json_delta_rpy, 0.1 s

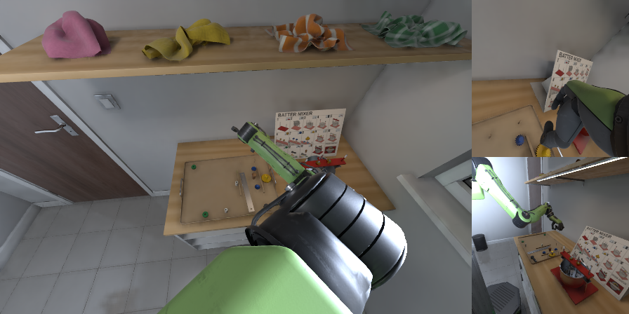R 434 -485 203, 1 -2 -100, 6 -100 2, 16, tips 17 25 106, 17 68 108, 6 44 74, -10 40 66. Base. Head -41 53. Camera 107 -49 824, 46 -40 -80, -65 -76 0

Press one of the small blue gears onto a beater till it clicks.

{"arm": {"position": {"x": 0.2, "y": 1.9, "z": -0.8}, "rotation": {"roll": 0.2, "pitch": 0.1, "yaw": -0.3}, "grip": 0.17}}
